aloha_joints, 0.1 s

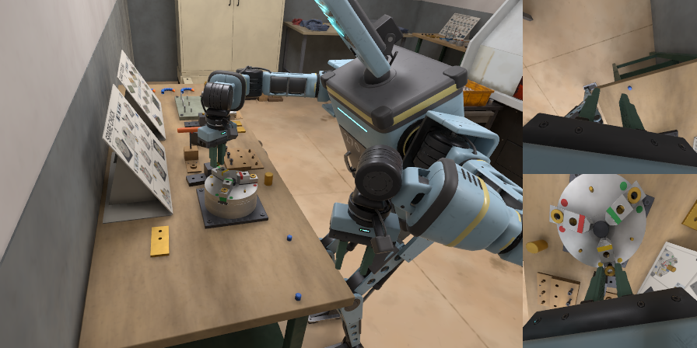R joints 117 21 -80 86 87 -99 -56, 549 -84 128, 1 0 -100, 86 51 1, 18. L joints 130 85 -84 120 -80 104 -83, 383 428 182, 0 0 -100, 87 -49 0, 36. Torso joints 384. Base. Camera 714 813 661, -28 -80 -53, -96 28 8
[2.262, 1.476, -1.465, 2.089, -1.399, 1.821, -1.452, 0.33, 2.034, 0.369, -1.395, 1.500, 1.517, -1.728, -0.979, 0.17, 0.384, 0.000, 0.000, 0.000]

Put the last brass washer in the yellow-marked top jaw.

[2.262, 1.476, -1.465, 2.089, -1.400, 1.821, -1.452, 0.33, 2.030, 0.369, -1.396, 1.501, 1.514, -1.724, -0.978, 0.13, 0.384, 0.000, 0.000, 0.000]
